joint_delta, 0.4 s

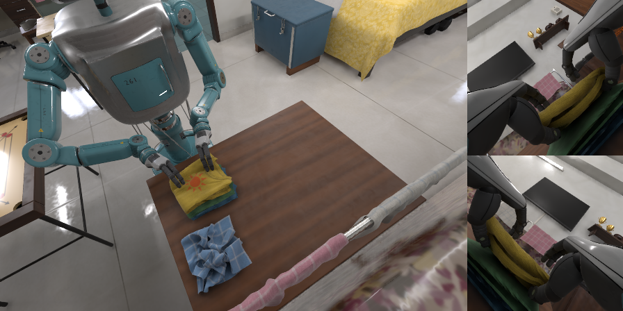R joints 66 34 -101 108 -46 -70 109, 566 -64 795, 76 19 -62, 60 15 78, 53, tips 15 10 124, 21 78 125, 4 78 125. L joints 18 15 -39 106 -53 -30 65, 567 51 793, 76 -19 -62, -60 15 -78, 46, tips 15 -15 124, 21 -76 126, 4 -76 126. Torso joints 205. Base. Camera 1010 -18 1430, -55 21 -81, 51 85 -12

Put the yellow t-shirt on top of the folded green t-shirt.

R510499490506505492501511t500492500i500504500m500504500 L502503498507508494493509t500503500i500494500m500494500 T499 B500500500
